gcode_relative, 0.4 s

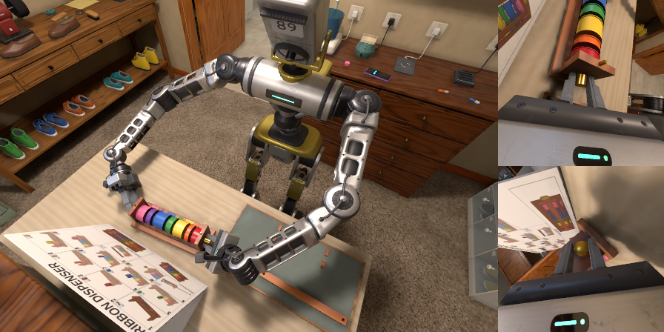R 549 -341 47, 54 76 -37, -52 -5 -85, 27. L 526 -43 51, -21 -73 -66, -92 -8 39, 21. Base. Camera 688 178 799, -53 -27 -81, -47 89 1

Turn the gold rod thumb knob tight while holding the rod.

T1 G91 G1 X-0.2 Y0.7 Z0.4 A-1.6 B20.6 C-0.4 S17.7
T2 G91 G1 X-2.7 Y0.1 Z0.1 A2.8 B-29.3 C-0.6 S12.2
